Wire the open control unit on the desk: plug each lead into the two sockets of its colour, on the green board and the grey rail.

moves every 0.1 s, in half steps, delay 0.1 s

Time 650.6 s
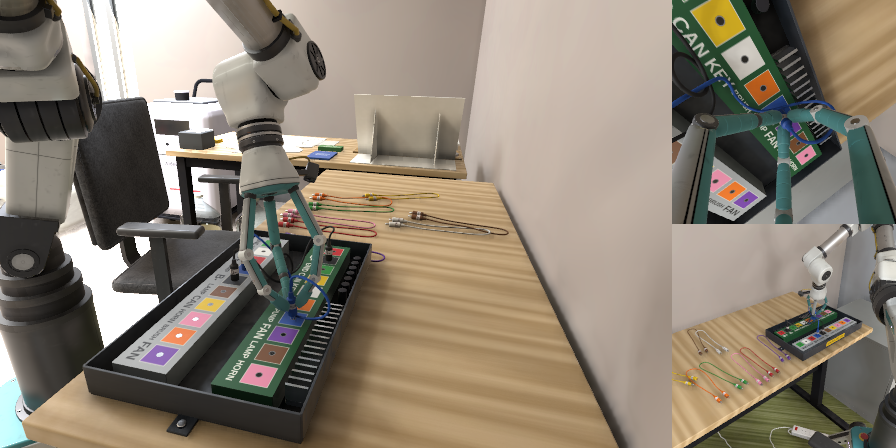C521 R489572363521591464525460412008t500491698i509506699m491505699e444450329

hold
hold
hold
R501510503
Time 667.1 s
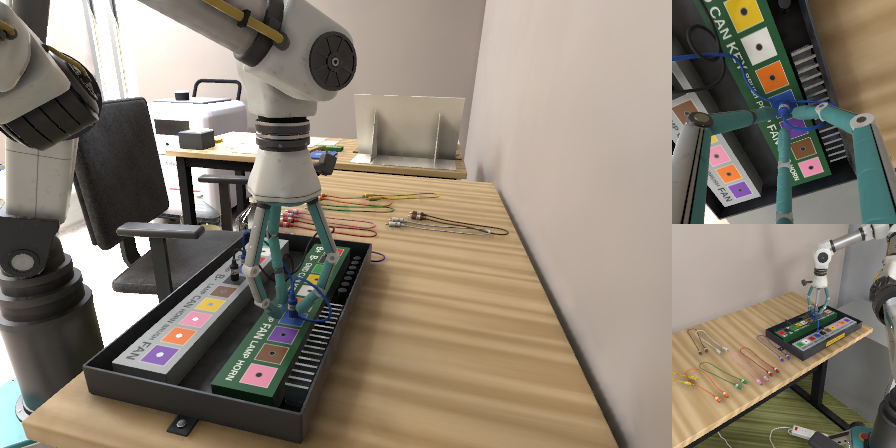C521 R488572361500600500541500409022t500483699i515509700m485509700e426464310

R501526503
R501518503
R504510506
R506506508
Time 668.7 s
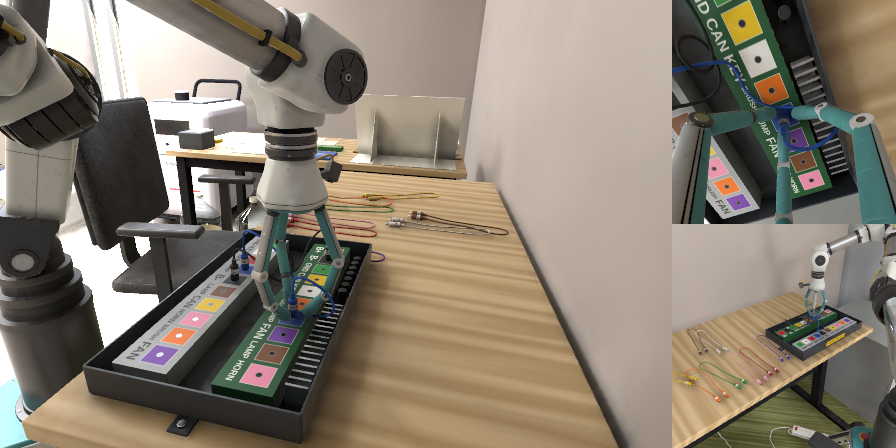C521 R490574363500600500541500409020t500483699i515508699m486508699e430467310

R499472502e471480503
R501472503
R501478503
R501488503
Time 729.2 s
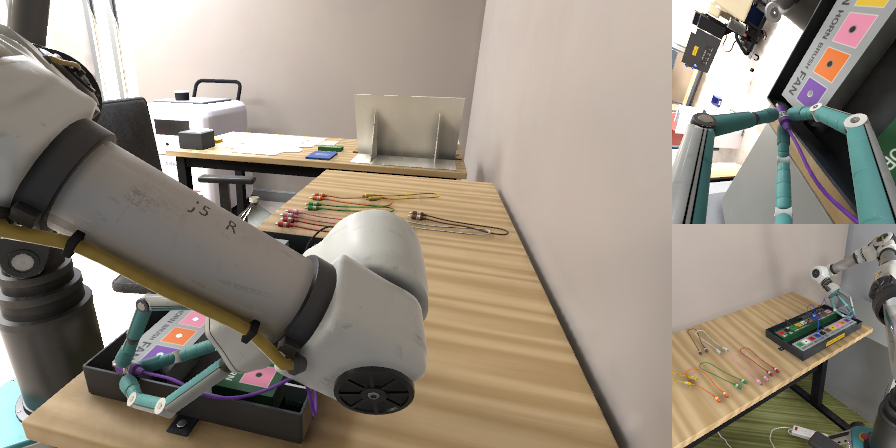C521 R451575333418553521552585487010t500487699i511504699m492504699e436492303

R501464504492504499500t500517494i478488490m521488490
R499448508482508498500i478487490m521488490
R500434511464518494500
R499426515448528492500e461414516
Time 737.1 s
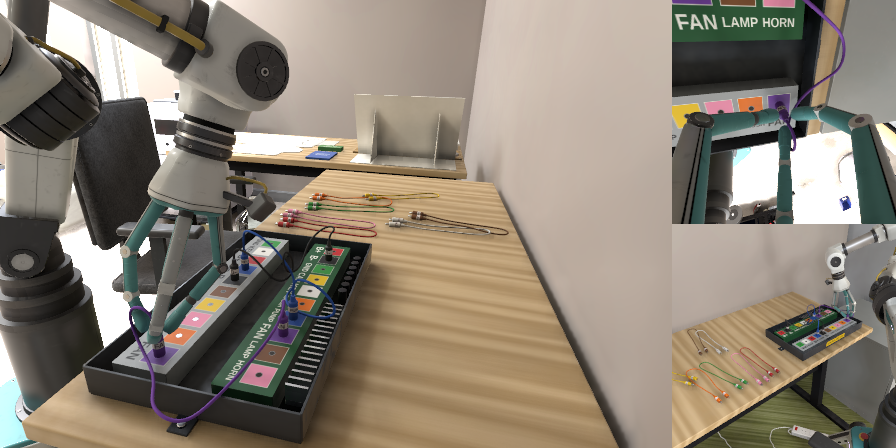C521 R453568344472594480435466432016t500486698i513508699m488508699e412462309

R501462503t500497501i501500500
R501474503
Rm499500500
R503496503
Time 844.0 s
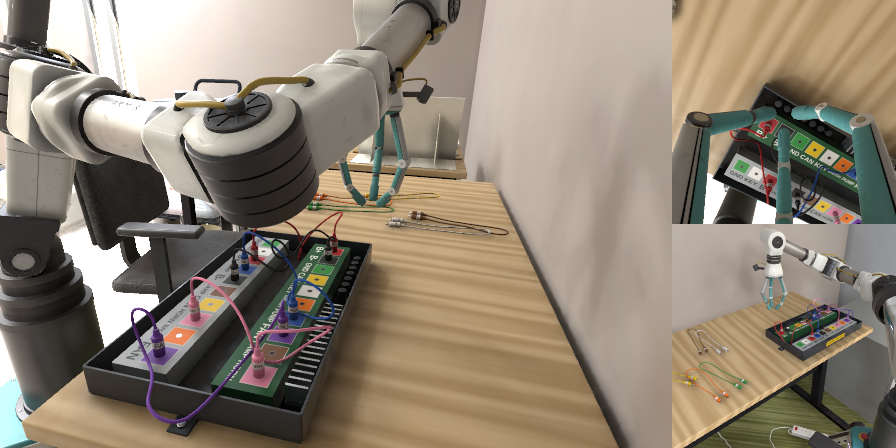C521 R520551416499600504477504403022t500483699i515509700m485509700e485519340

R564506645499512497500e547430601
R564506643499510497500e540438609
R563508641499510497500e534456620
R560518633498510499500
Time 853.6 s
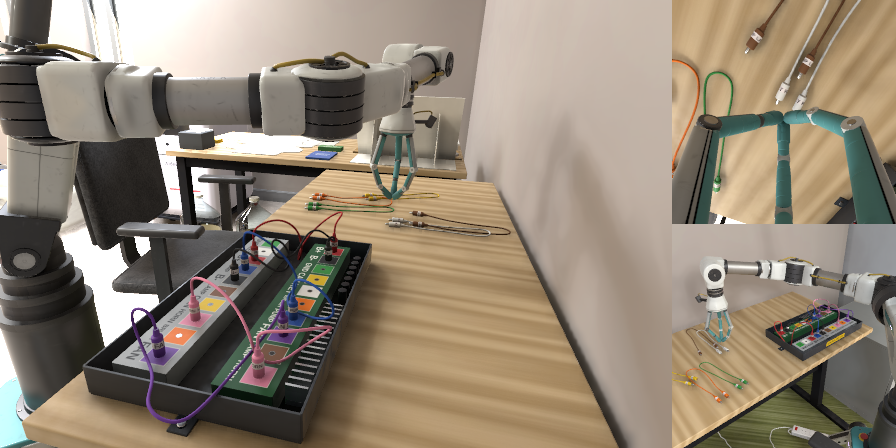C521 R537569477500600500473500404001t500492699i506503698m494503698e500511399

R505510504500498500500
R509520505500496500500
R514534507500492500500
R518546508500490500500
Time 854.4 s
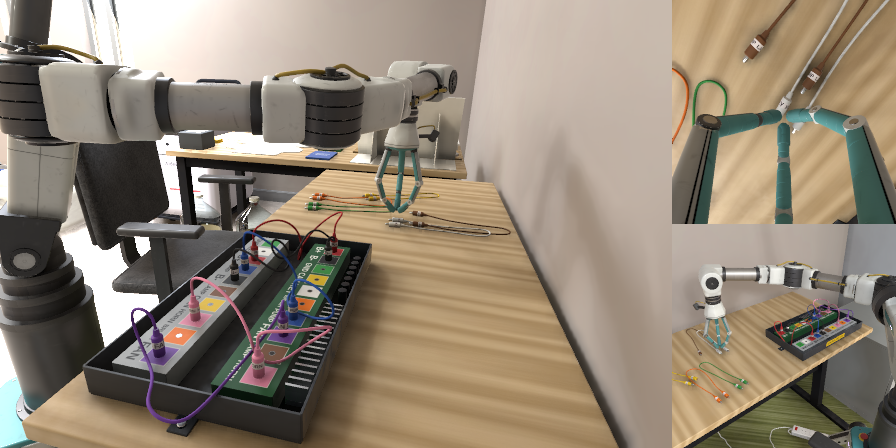C521 R541578478500600500480500402007t500490699i509505699m491505699e500515401

R503526503
R501518503
R492512504
R483510505
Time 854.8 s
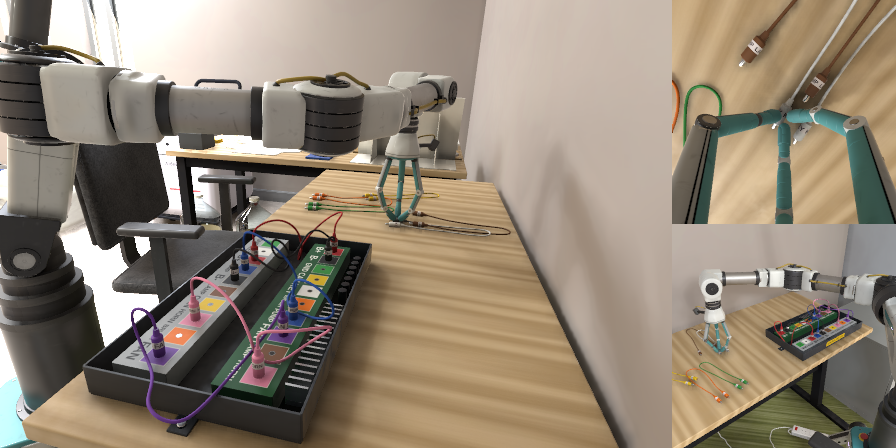C521 R541582479500600500480500402008t500490700i509506699m491505699e500517401

R466510507500502500500i500499500
R450508510500504500500
R437508512499504502500t500501500i500498500
R432508512499504502500m499498501
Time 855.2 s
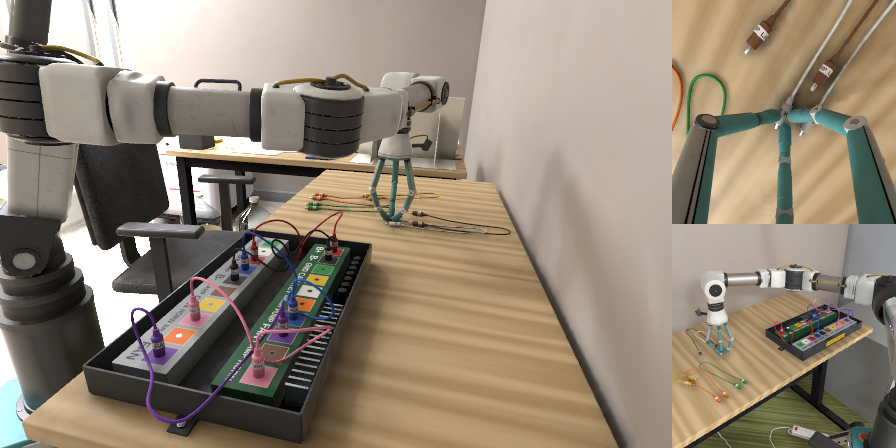C521 R536582480501600501479501402008t500489700i509506699m492506699e500518399

R430508514499504502500t500502500
R430508514499506502500
R430508514499506502500i499498500
R430508514499506502500t500503499m498498500
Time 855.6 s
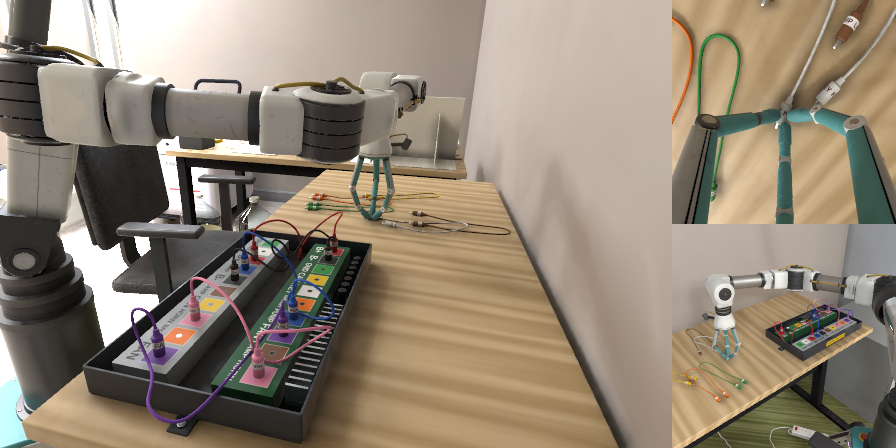C521 R524582482500600501477501403008t500489700i509506700m493506700e500519397

R430508514
R434508513497504501500m497498500
R448508509t500503499i499497500
R463506508499502502500t500504499m497497501
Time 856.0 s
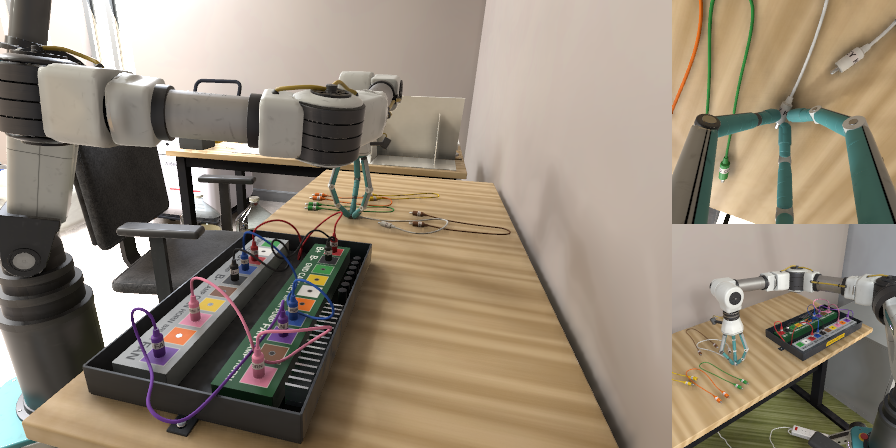C521 R512582484501600501474501404008t500489700i509506700m492506699e500520396

R482498504
R495486502501496504500t500503499
R506476500501484509500i499498499m500498499
R513470498503468516500t500499500i501500499m500501499
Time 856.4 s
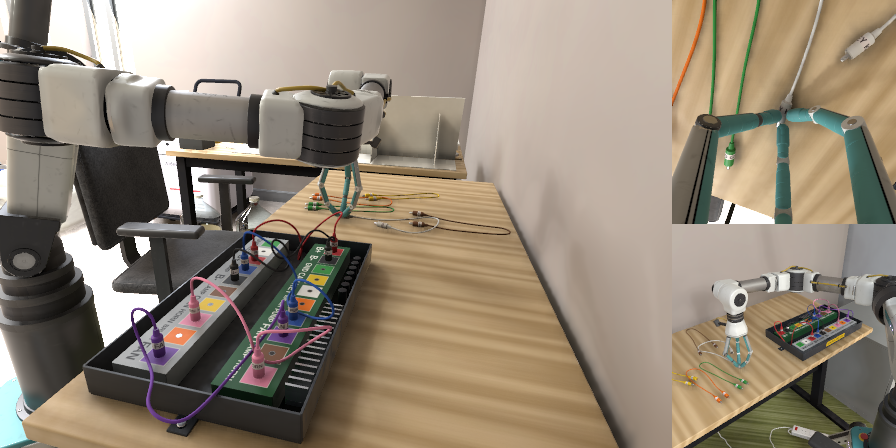C521 R507582484500600501474501404007t500491699i509504700m489504700e500520397

R521474495509450522500t500497501i502502500m500502500
R529482491514436528500t500496501i502503500m500503500
R534490488519428532500t500497500i502502500
R535494491523424531500t500497500i502502500m499502500
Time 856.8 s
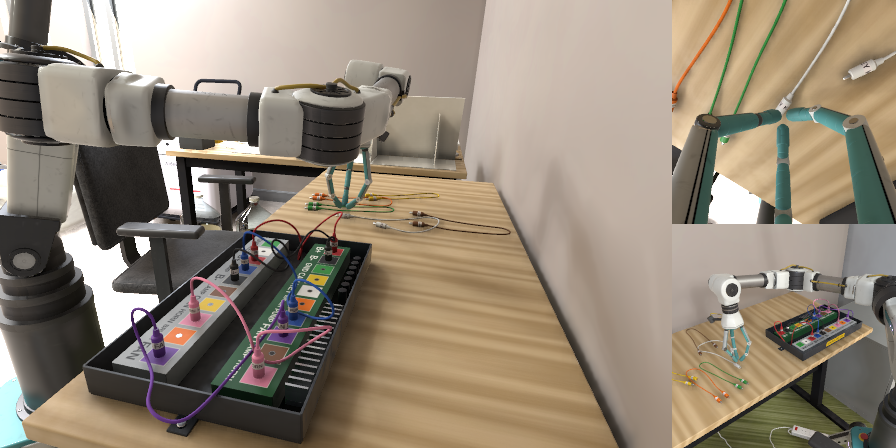C521 R509576483487599504500504400010t500489700i510505700m489505700e500520396

R535498491529422531500m498501500
R535498491534424531500t500498500i502501500m498501500
R535500491538426530500t500498500
R535500491543426530500t500498500i502501500m498501500
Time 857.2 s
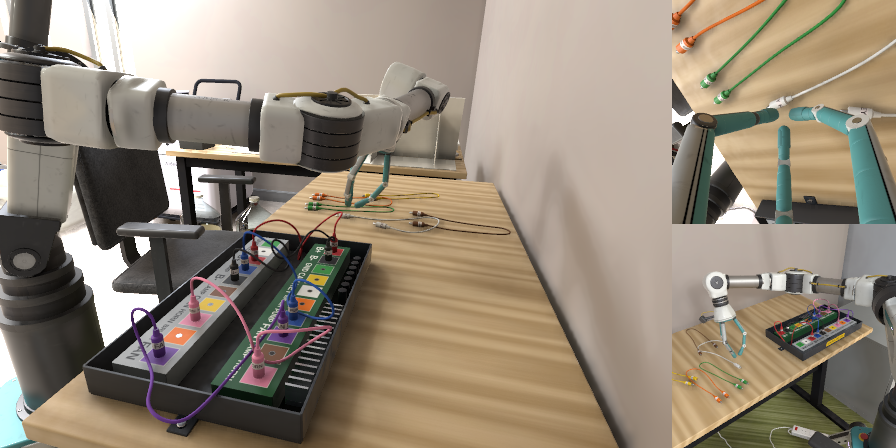C521 R514574481464593508543524413015t500486699i512507700m488507700e500523399

R533500490548428527500
R533500490548434525500t500498500i502501500m498501500
R526502492541450521500
R518502498531464515500e493488538
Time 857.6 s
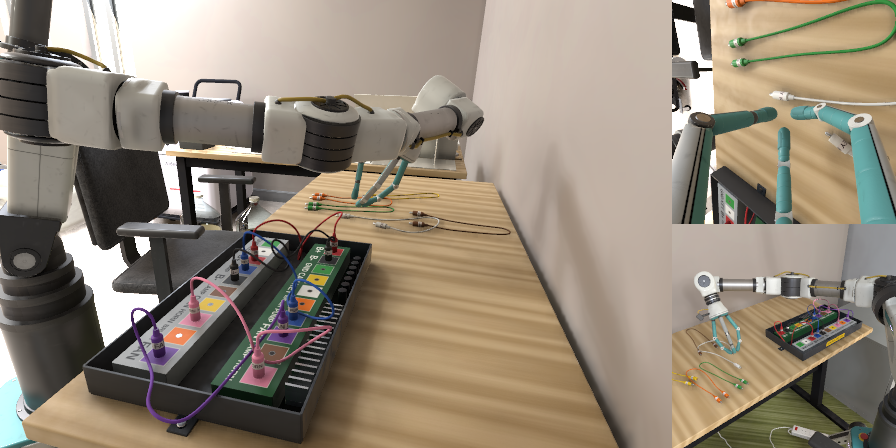C521 R519573479443581512567555450019t500484699i514508700m486508700e498524408

R511504500524474510500e498478529
R513504498520478509500e494472530
R513504498517482506500e495476526
R513504500513486505500e495482520
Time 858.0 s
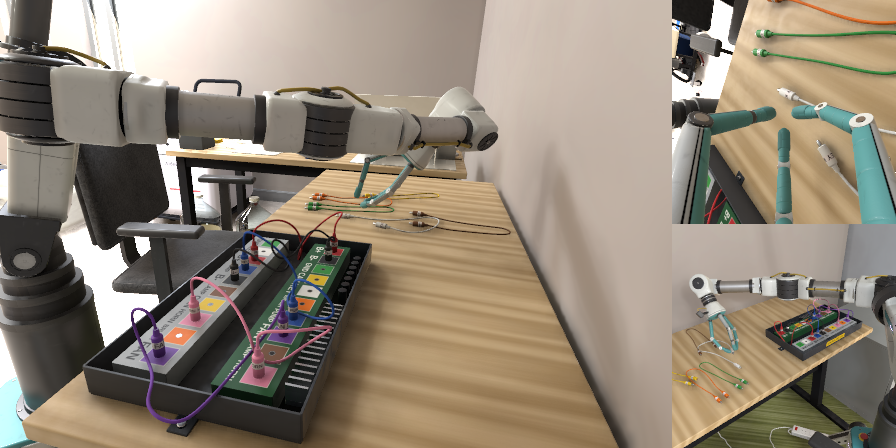C521 R520572478434573514569568475021t500483699i515508700m485509700e497521417

R508504501509490503500e498488512
R510502501508494503500e501490504
Re501492498
R508502503
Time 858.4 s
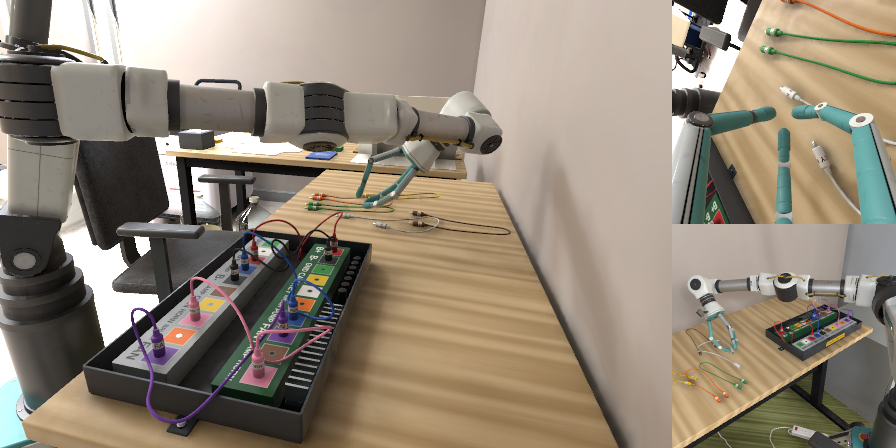C521 R521572478431571514569571485021t500483699i515508700m485509700e495519422

hold
hold
hold
hold
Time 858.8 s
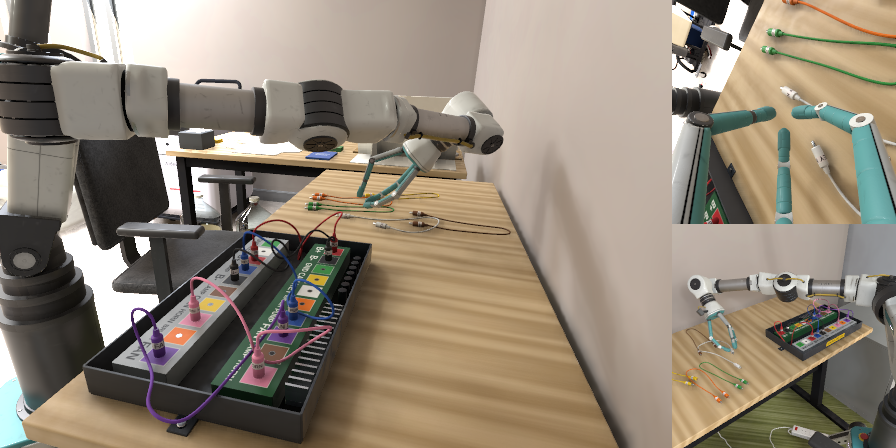C521 R522572478431570515569571486021t500483699i515508700m485509700e495519422

R499508508499498497500
R491512514499496496500
R478518522497492490500
R466526531496488486500
R458530536498486482500
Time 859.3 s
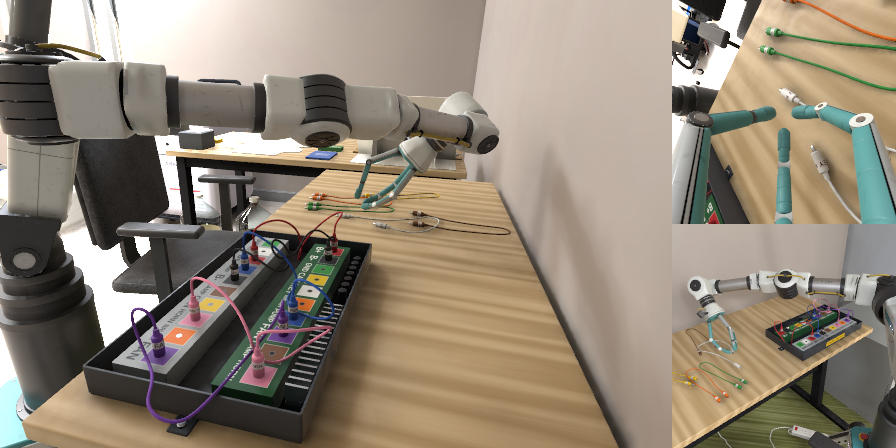C521 R520574479432572513571569487021t500483699i515508700m485509700e496516419

R457536534498488482500
R464536524498492487500
R475534517498496493500
R486528510
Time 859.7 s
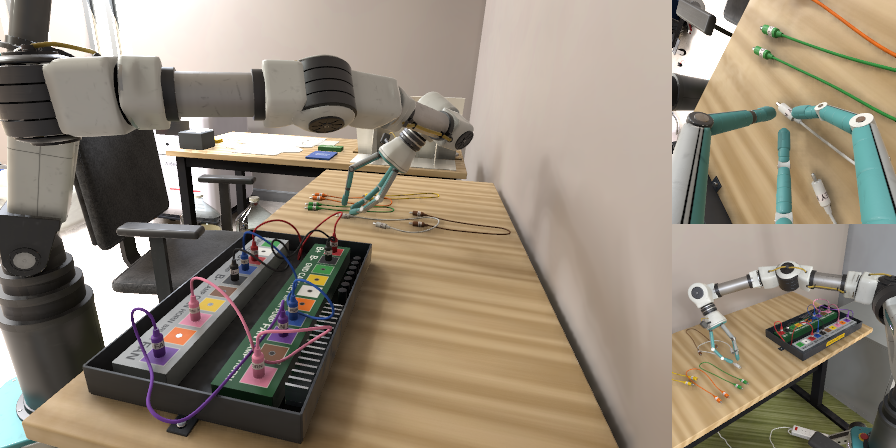C521 R512579484439579506579561492021t500483699i515508700m485509700e498510415

R492520506
R497514503
R501512503t500503500i497499500m503498500
R501512503t500505500i495498500m505497500
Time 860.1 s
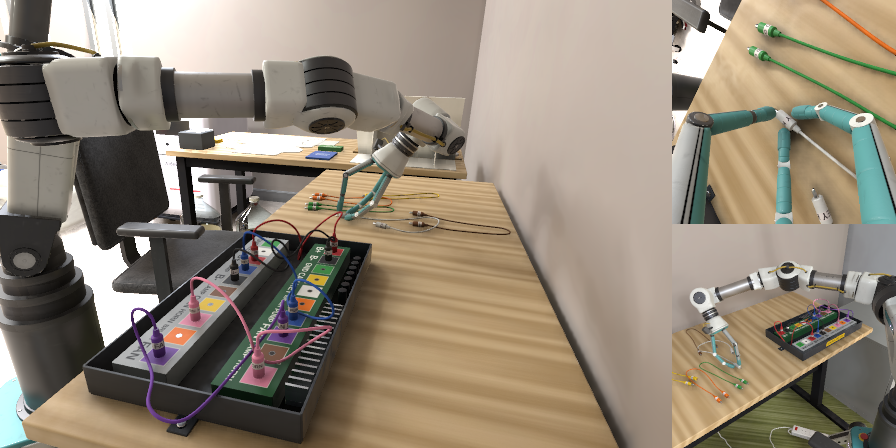C521 R510583485440580506579560492021t500483699i515508700m485509700e498510414

R501512503t500505500i495498500
R501512503t500502499i497499499m503499499
R501510503t500504498i494498497m507498497
R501504503i494499498
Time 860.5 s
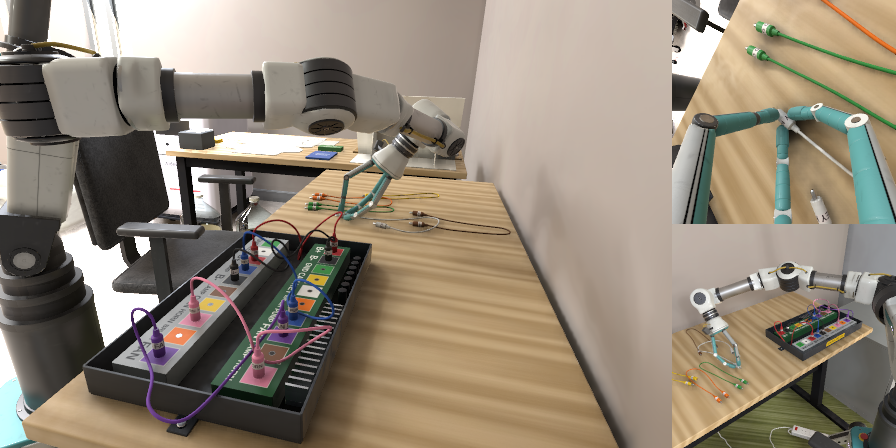C521 R510584485440580506579560492012t500487699i512505699m488504699e498511414

R501496503t500505499i493499499
R501488503
R501482503i493498498m507498498
R497468497t500501500i492497497
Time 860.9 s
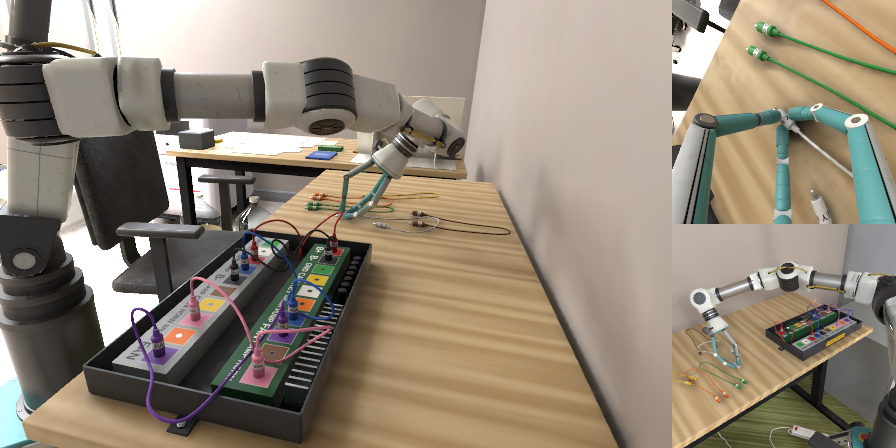C521 R510583485440580506579560492009t500490698i511505699m489504699e498511414

R490456486501500503500m508498498e509460463
R479446469502502507500e510452436
R468442453502504511500i492498497m508499498
R455450434503506516500
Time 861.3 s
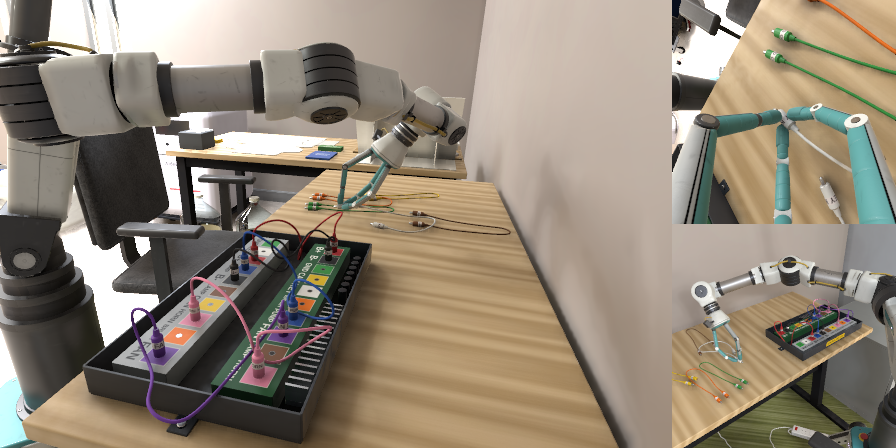C521 R508575483439579506579561492009t500490698i511505699m489504699e499505409

R446462418502508518500
R437478406504508520500e499486362
R434492403504508520500e491496361
R431498402503508522500i492499498m508499498e482504362
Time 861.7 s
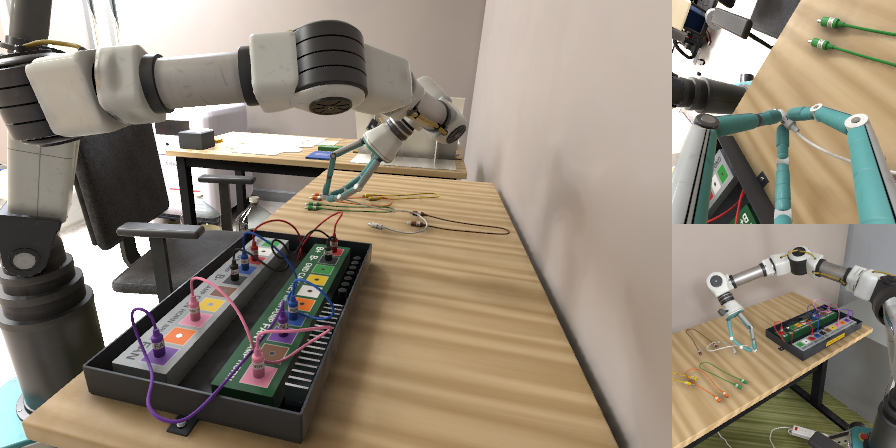C521 R498567469432573511572569490009t500490698i511505699m489504699e500500388

R431504402503508522500e477514367
R432506402502508524500e470518373
R436510405503506522500i491498497e465522382
R442512416502504520500t500499500e462520396
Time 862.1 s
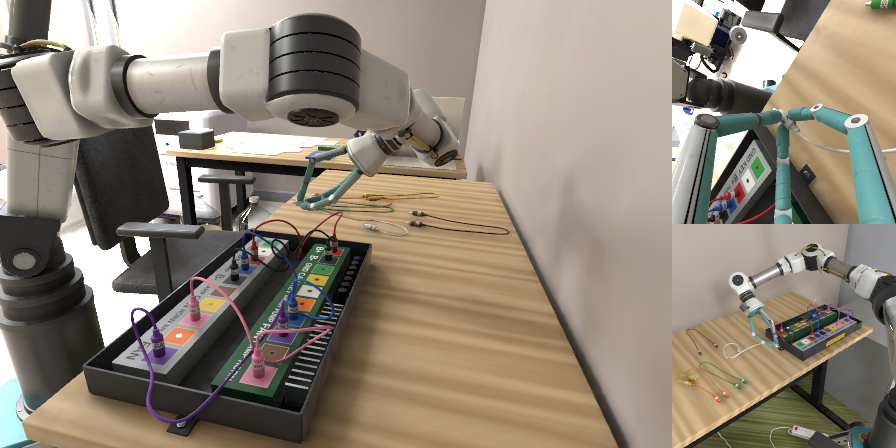C521 R485566451424563516562578488009t500491698i511505699m490505699e496502364

R452514430501504515500m508499498
R466516452500502513500i491499497
R480516472499502508500t500502500i493497498m507497498
R491520488t500502499
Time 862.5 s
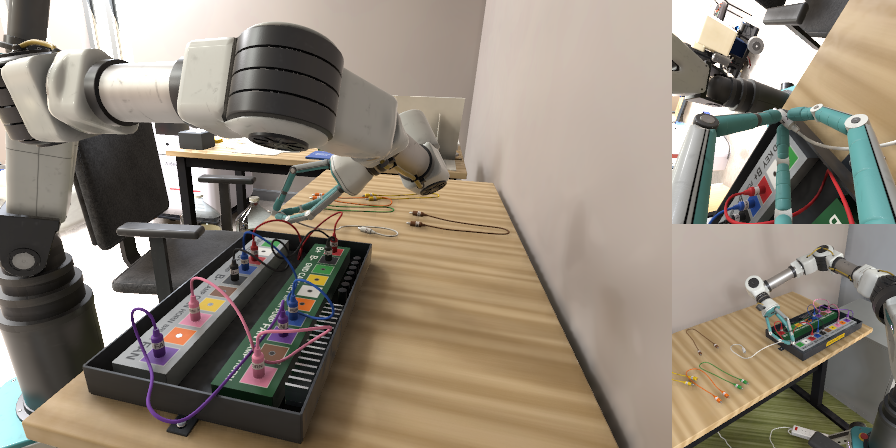C521 R475567437419555520553584487010t500490698i511505699m489505699e491506349

R497524497499500502500
R500528500m507499497
R501528503t500501500i494499498m505499498
R503524503t500500501i498500499m502500499
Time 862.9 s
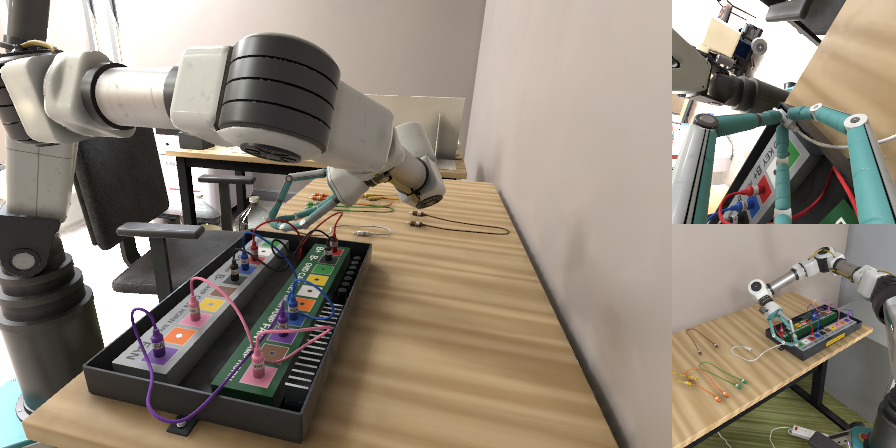C521 R474571435418553520551585487009t500491698i511504699m490504699e490508348

R501522503t500499500i501500500m499500500
R501518503
R501516503
hold
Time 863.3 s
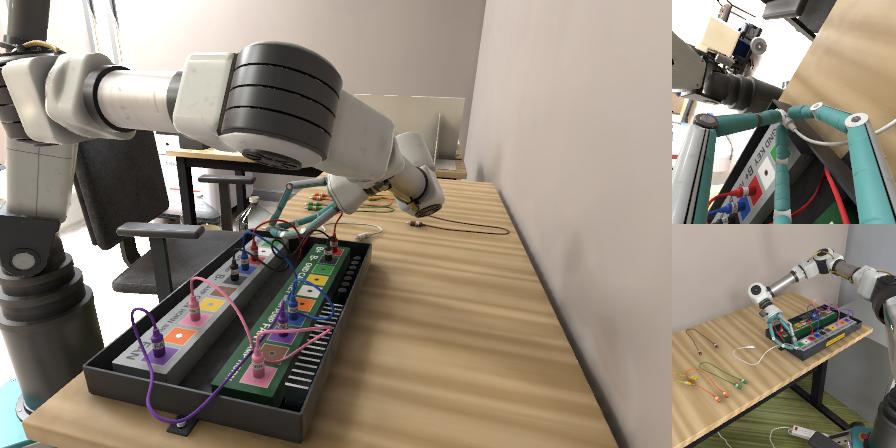C521 R474574435417553520551585487011t500490698i513504699m488504699e490509349

hold
Rt500503500
Rt500497501i495500500m505500500
hold
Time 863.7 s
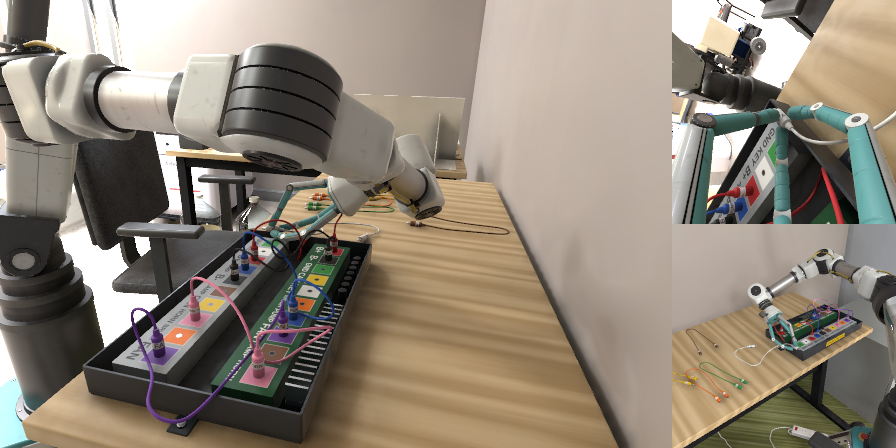C521 R474575435418553520551585487012t500488698i512504699m488504699e491510349

Ri499501500m500503500
Rt500505499i496498498m504499498
Rt500508498i494497497m506497497
Rt500506498i495497498m504496498
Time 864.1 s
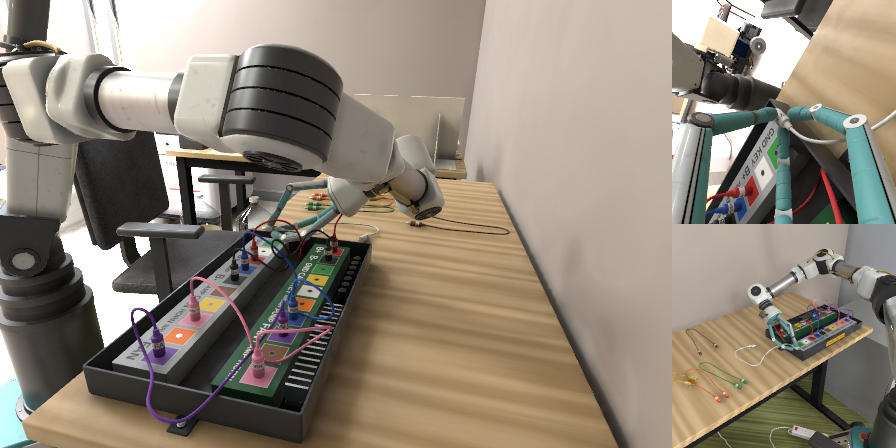C521 R474575435418553520551585487012t500485699i511505700m490505699e491510349

R501504503t500504499i497498499m503496499
hold
hold
hold
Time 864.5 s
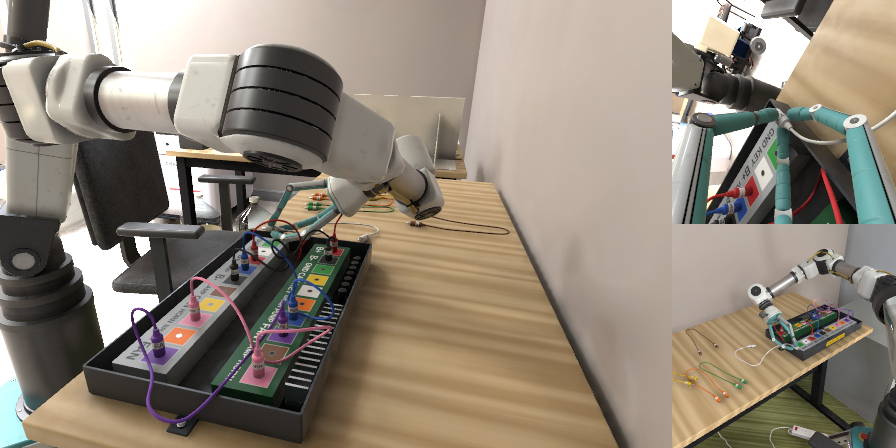C521 R474575435418553520551585487011t500486699i510505699m490504699e491510349

R501494503t500508498i492495497m507493497
R499480502498500499500t500513495i487491494m513490494e493484485
R498454499493502495500t500514495i485490493m515489493e488468479
R498430495483506488500t500513495i485491493m517489492e484454473
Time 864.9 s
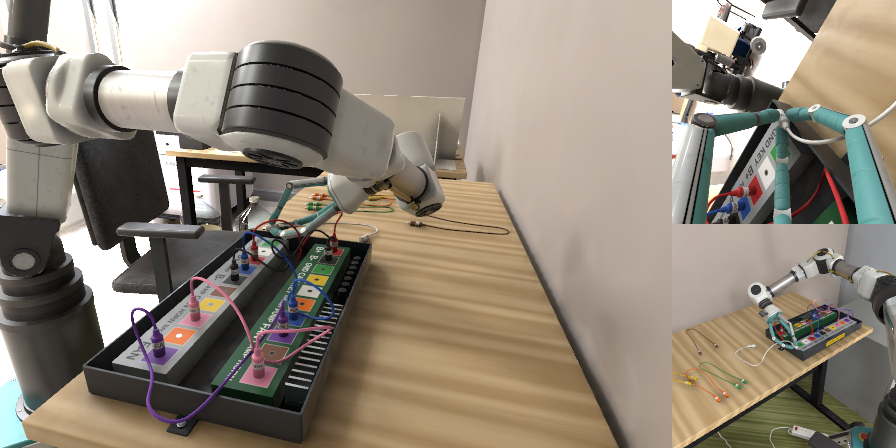C521 R474573435418553520552585487009t500489698i509503699m490503699e491509349

R495404490467512478500i485490493e476436466
R491390484452518466500t500513495i484490492m518488491e471416469
R488396481439526456500t500515494i481488491m520487490
R484414478432532447500
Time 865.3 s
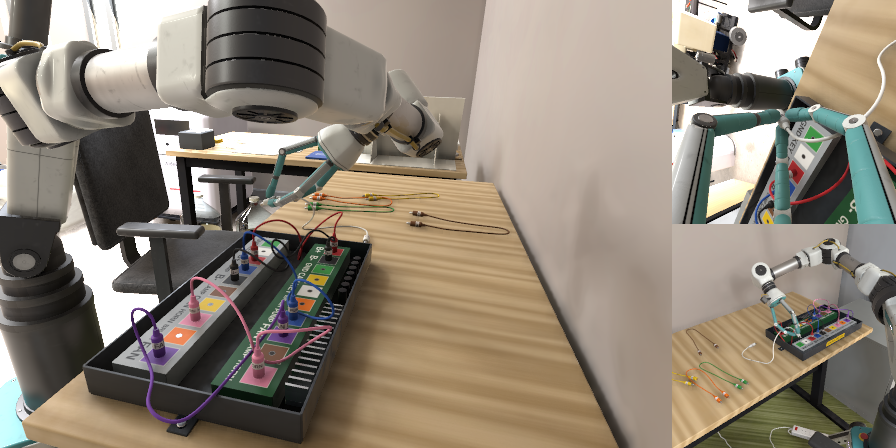C521 R473556432429569513562570465008t500489698i509503698m490503699e488498345

R484446478430540440500
R484472478432546434500m521487490
R484490480438550428500e481426519
R482500479443550425500e485426531
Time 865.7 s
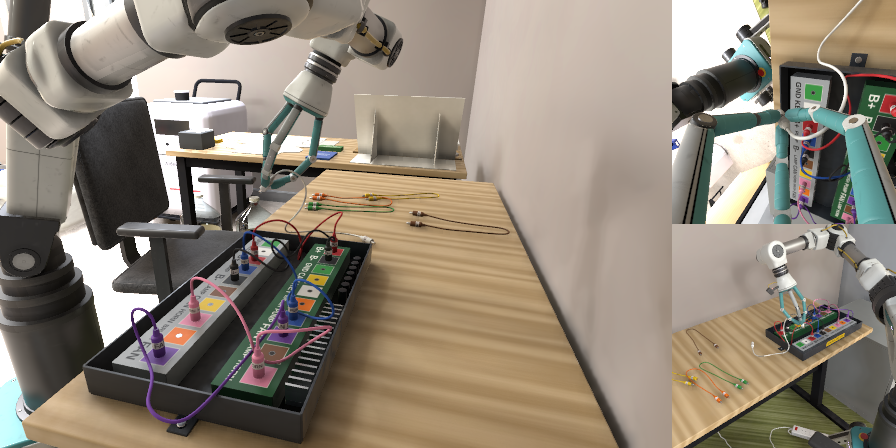C521 R472548426461592492566521428008t500489698i509503698m490503699e483481346

R483516475454548427500t500515495i479490491m522490491e494448536
R485534471462544432500
R487558470473536444500
R490572473480526459500
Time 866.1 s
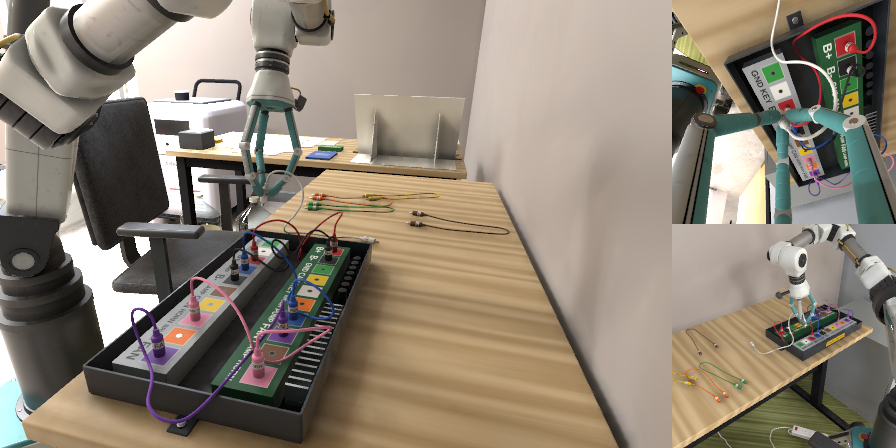C521 R472552419499595470540473413007t500490698i508504699m490504699e483470354

R492576480490516475500
R496568488494508487500
R498552495498504495500e508510507
R500534500
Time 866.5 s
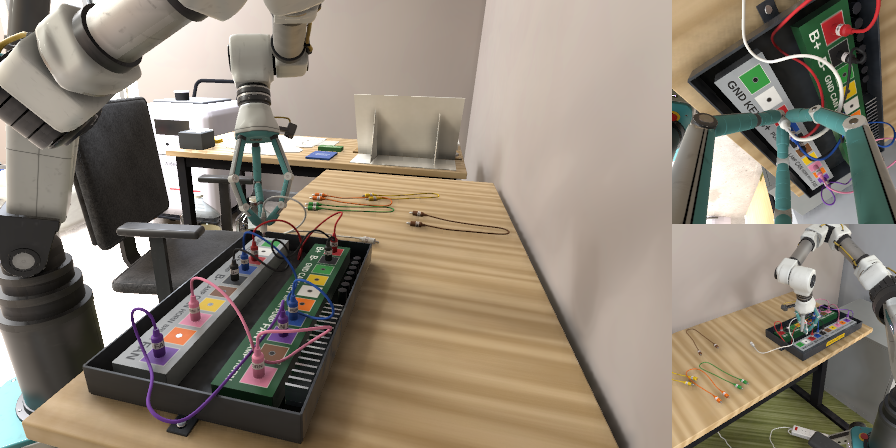C521 R471564415511592463527461412007t500490698i508504699m490504699e485469361

R499518502
hold
R501504503
hold
